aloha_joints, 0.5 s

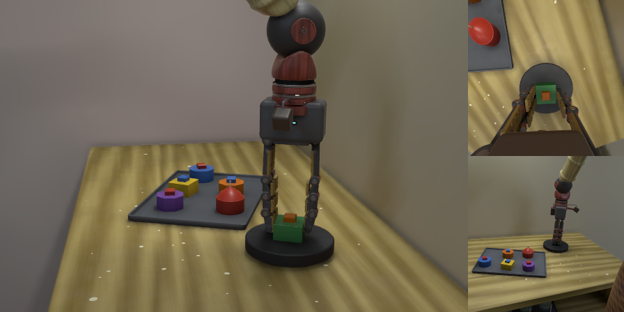R joints -2 46 25 73 0 36 -67, 697 26 915, 0 0 -100, 94 -35 0, 43. Torso joints 388. Camera 510 -791 1228, 12 96 -25, 99 -12 0
[-0.038, 0.797, 0.444, 1.276, 0.001, 0.620, -1.171, 0.32, 0.388]

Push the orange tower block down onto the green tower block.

[-0.038, 0.785, 0.442, 1.282, 0.001, 0.630, -1.172, 0.50, 0.388]
